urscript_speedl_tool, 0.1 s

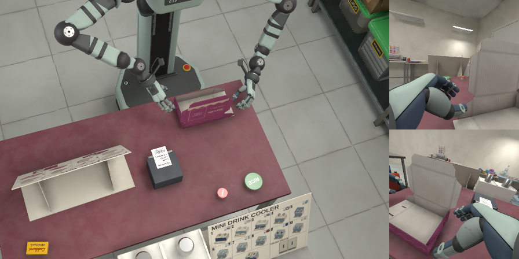R 84 1763 996, 56 81 17, 30 0 -95, 80, tips 12 -5 104, 17 87 105, 4 88 106, -10 88 103. L 372 1797 1013, -71 48 -51, -41 31 86, 27, tips 12 -20 105, 18 -59 105, 3 -59 105, -11 -60 102. Base. Camera 1876, 10 90 44, 99 -11 0

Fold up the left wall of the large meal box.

speedl(in_tool([0.040, -0.016, 0.047, -0.01, 0.03, -0.12]), a=5) # right
rq_move(63) # right
set_thumb([0.001, 0.029, 0.001]) # right
set_index([0.000, -0.039, -0.004]) # right
set_middle([0.000, -0.036, 0.000]) # right
set_ring([0.001, -0.038, 0.001]) # right
speedl(in_tool([-0.002, 0.018, -0.015, 0.04, -0.15, -0.72]), a=5) # left
rq_move(114) # left
set_thumb([-0.001, 0.033, 0.000]) # left
set_index([0.000, -0.035, 0.000]) # left
set_middle([0.000, -0.044, 0.000]) # left
set_ring([0.000, -0.035, 0.000]) # left
set_base([0.000, 0.000, 0.00])
